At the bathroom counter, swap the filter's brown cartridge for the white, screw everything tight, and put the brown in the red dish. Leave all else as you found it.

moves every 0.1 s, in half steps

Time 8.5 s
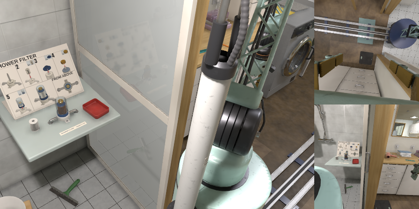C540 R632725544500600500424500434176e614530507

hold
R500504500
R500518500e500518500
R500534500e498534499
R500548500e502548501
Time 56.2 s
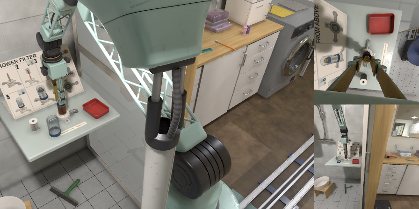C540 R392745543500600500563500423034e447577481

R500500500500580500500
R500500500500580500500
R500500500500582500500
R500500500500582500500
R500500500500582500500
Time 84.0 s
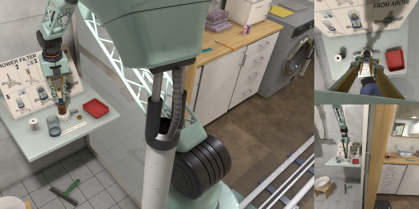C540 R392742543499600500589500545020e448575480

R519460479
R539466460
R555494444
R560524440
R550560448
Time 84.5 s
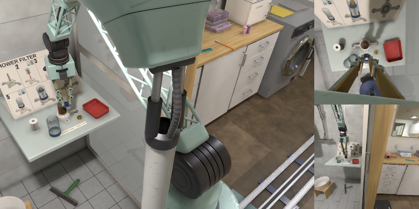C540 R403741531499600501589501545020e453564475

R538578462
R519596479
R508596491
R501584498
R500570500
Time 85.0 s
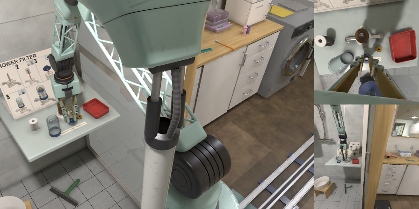C540 R407764527501600499589500545020e448577481

R501548498
R500532500
R502518501
R500512500500500500517
R500506500
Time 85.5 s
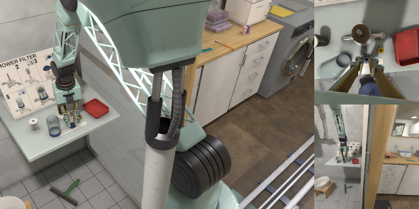C540 R407771527500600500589500545020e445583484

hold
hold
hold
hold
R500476500502500501522
R500452500
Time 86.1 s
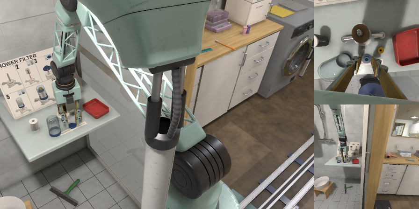C540 R407770527500600500589500545047e446582483

R500424500
R500412500
R496402502
R491402508
R472422528
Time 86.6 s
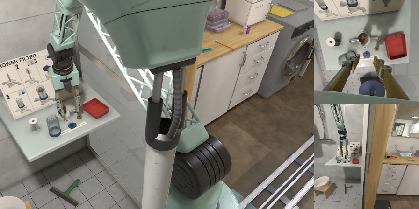C540 R407749527499600501589501545060e453565475

R454440548
R438468564
R436498567
R452538551
R473570526
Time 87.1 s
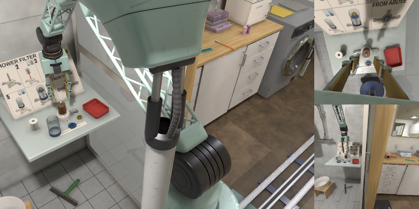C540 R393740541501600499589500545060e449573479

R490578510
R496564502
R500546500
R500534500
R500518500
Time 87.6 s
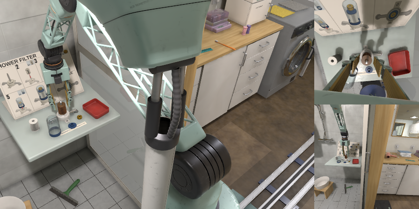C540 R392755543500600500589500545060e445584484

hold
hold
R500500500500500500477
hold
hold
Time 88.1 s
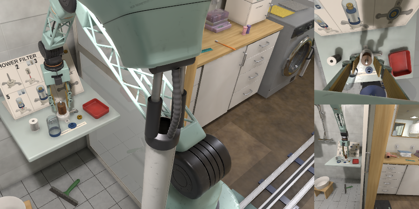C540 R392756543500600500589500545053e445584484

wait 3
R500500500500500500495
hold
hold
R500488500500502500500
R500474500500504500500
R500460500500506500500
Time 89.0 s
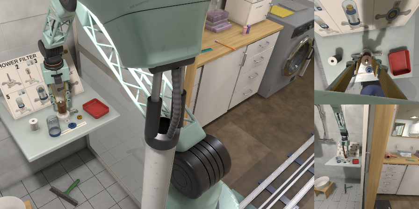C540 R392753543500600500590500544040e445582483

R500454500
R500454500498504499500
R500452500498506499500
R499452502498506499500
R500450500498504499500
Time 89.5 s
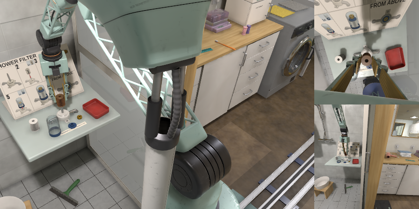C540 R392741543500600500592500540040e448574480

R502446501500504500500
R510446503500506500500
R541460517
R576476532498504499500
R598492542498506499500
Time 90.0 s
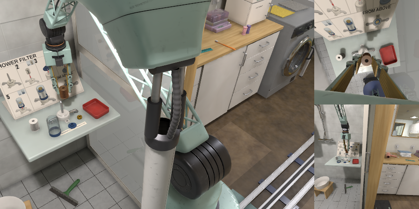C540 R397730545500600501593500537040e456566479

R603496545498506499500
R604504543499504497500
R601518541499504497500
R589542537501506498500
R573568530501506498500
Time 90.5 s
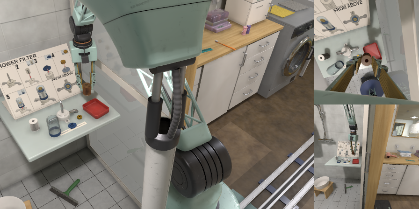C540 R424732556499600499595501532040e471564488

R546590520502504497500
R522596510502504497500
R505580503504506498500
R501556498
R499526497
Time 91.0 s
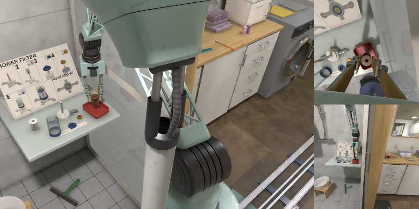C540 R433754560500600499596500527040e470577498

R498508499502502501500
hold
hold
hold
hold
R500514500
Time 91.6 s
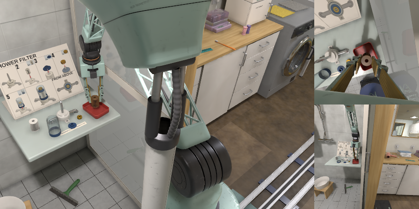C540 R433755560500600500597500526040e470577498

R500528500
R500534500
R498530499
R498522499
R500516500500500500519
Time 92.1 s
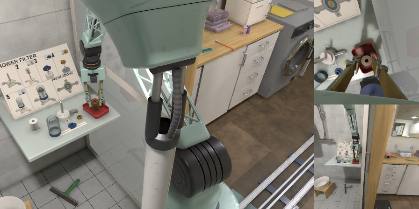C540 R433763560500600500597500526040e468583500

R500506500
R500502500
R500500500
hold
hold
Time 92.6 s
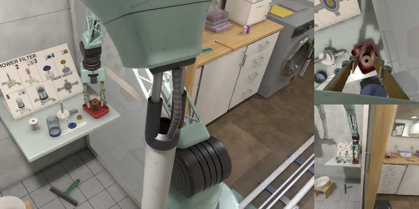C540 R433763560500600500597500526060e468583501

R500496500500498500500
R500472500500494500500
R498442499500492500500
R488414493500490500500
R473404482500490500500
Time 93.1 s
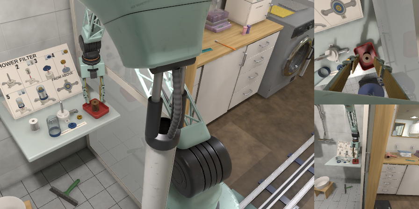C540 R432753560499600500595500531060e470575496

R447418468500490500500
R425440455498490499500
R406472446497490498500
R401490443498490499500
R400500441498490499500
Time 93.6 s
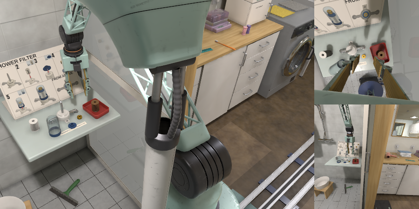C540 R412739548500600500592500540060e460567484

R401502439500490500500
R400502441499490502500
R403500440499490502500
R402500442499490502500
R400500441499490502500
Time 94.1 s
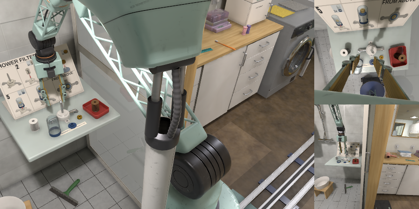C540 R386739532501600501588499548060e444571473

R402508442498490503500
R405520444498490503500
R421546453499490502500
R438566463501490503500
R464570479500490504500
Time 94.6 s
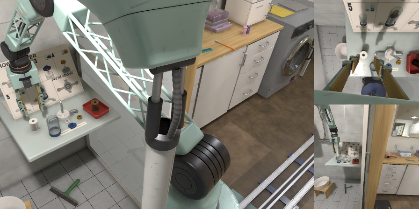C540 R364747518502600500583498556060e429581465

R484556491500490504500
R498528499500494504500
R502512501
hold
hold
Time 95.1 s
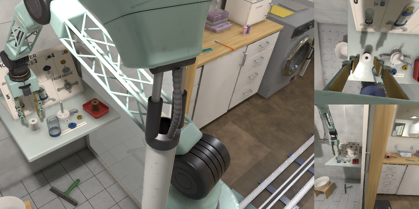C540 R362755517500600500580500560060e426586466

R500500500
hold
hold
hold
R500516500
R500532500
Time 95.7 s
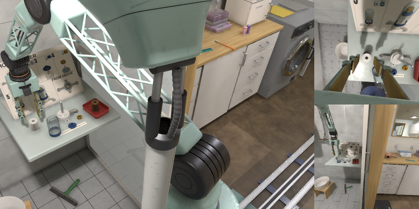C540 R362755517500600500580500560060e426587466

R497540501
R497534501
R500526500
R503520499
R500508500
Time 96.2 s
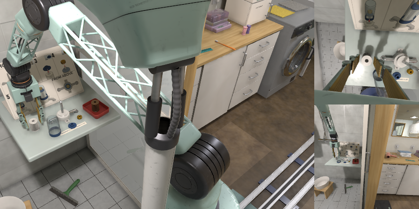C540 R362764517500600500580500560060e424593468

R500502500
hold
R500500500500500500477
hold
hold
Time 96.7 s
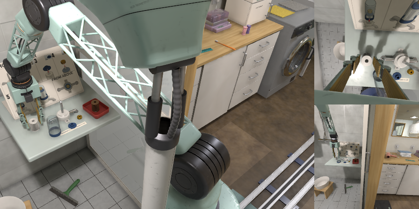C540 R362765517500600500580500560048e424593468

hold
hold
hold
R500494500500500500494
R500472500500502500500
R500446500500504500500
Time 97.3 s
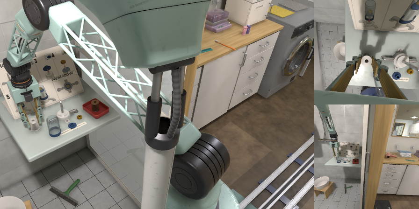C540 R362763517500600500580500559041e425591468

R500416500500506500500
R503400502498508499500
R515392511498508499500
R528400523498506499500
R550424542497506498500
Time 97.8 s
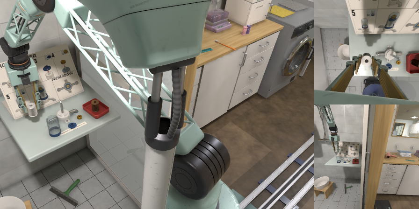C540 R364738520499600501584501554041e433574464

R568446558498506496500
R580474569498506499500
R586490572499508497500
R584500571499508497500
R574506563501506498500
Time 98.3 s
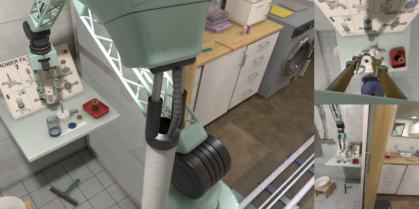C540 R385730537499600499587501549041e447568473

R552516541501506498500
R526526519504506498500
R506522506502504497500
hold
hold
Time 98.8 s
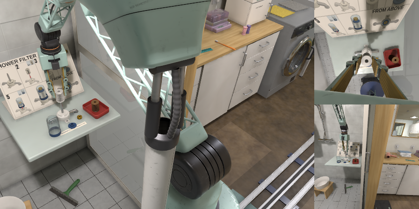C540 R392734543500600500589500545041e450570478

hold
hold
R500506500
R500514500
R500520500
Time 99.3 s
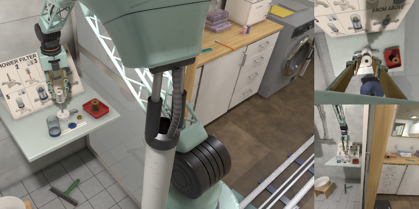C540 R392736543500600500589500545041e450571478

R500520500
R500520500502500501500
R500524500
R500530500
R500536500
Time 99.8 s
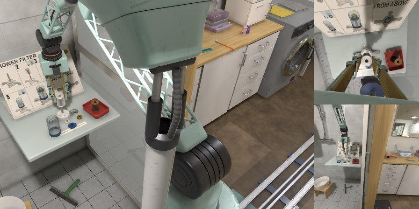C540 R392743543500600500589500545041e448575480

R500540500
R500542500
R500546500
R500542500
R500532500
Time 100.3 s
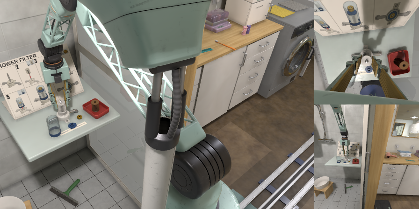C540 R392754543500600500589500545041e445582483

R500522500500500500519
R500510500
hold
hold
R500496500
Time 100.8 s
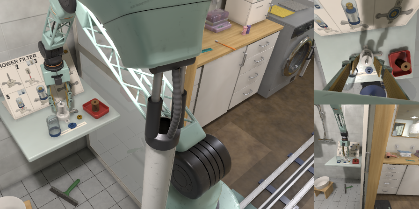C540 R392756543500600500589500545060e444584484

R500476500
R500450500
R500420500
R504412493500500500478
R525432473
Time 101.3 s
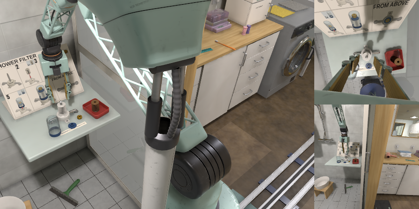C540 R392739542499600501589500545060e448574479

R550466448
R562508436
R561538438
R545570454
R529590470
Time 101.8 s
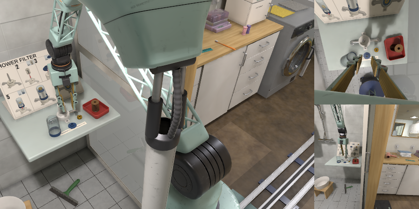C540 R406747528499600501589500545038e453565475

R513596485
R506590494
R502568501
R500546500
R501520498
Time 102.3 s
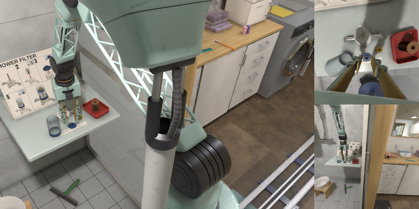C540 R407765527500600500589500545038e447579482

hold
hold
hold
hold
hold
R500514500
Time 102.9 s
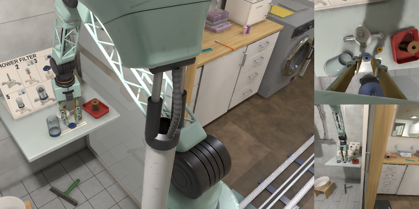C540 R407766526500600500589500545038e447579482

R500526500
R500528500
R500518500
hold
hold
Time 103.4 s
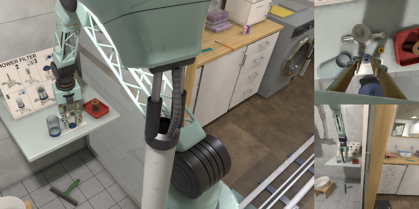C540 R407771526500600500589500545038e445583484

R500500500500502500478
hold
R500500500500500500500
hold
hold
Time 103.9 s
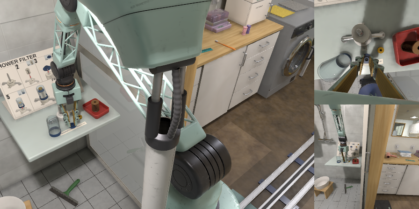C540 R407771526500600500589500545021e445583484

hold
R500496500
R500478500500500500494
R500452500
R500424500
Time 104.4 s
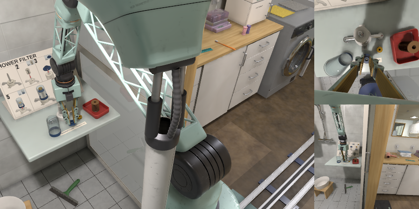C540 R407764526499600501589500545020e447579482

R499408502
R492400509
R482402520
R463420536
R449440554
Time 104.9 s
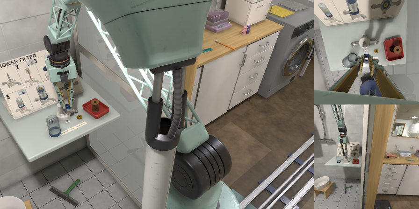C540 R402740532500600500589500545020e453565475

R438466564
R439490562
R457514542
R481528521
R494522506
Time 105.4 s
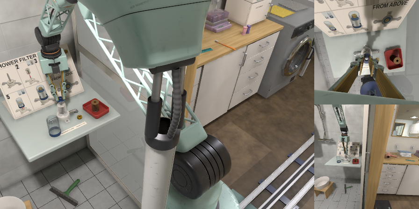C540 R392740543501600499589500545020e448574480

hold
hold
hold
hold
R500508500
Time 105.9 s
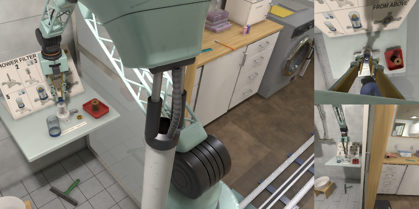C540 R392741542500600500589500545020e448574479

R500514500
R499518502
R500518500
R500520500
R500522500
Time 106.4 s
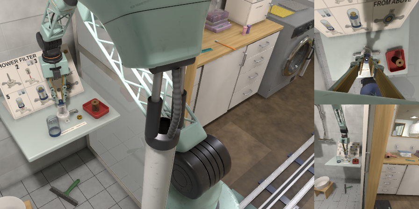C540 R392746543500600500589500545020e447577481

R500518500
R500514500500498500517
R500508500
hold
hold
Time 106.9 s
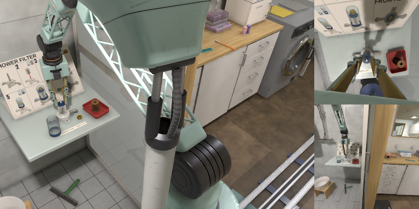C540 R392748543500600500589500546038e446579482

hold
hold
R500496500500506500504
R500476500500536500500
R504454500500566500500
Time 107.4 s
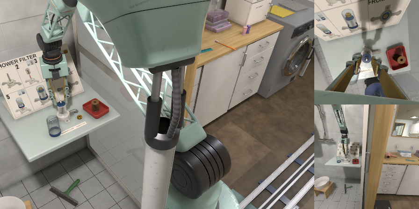C540 R392747543500600500593500536042e447578481

R521442500500580500500
R542450499500584500500
R563476499500584500500
R574506499498582499500
R572538499498582499500
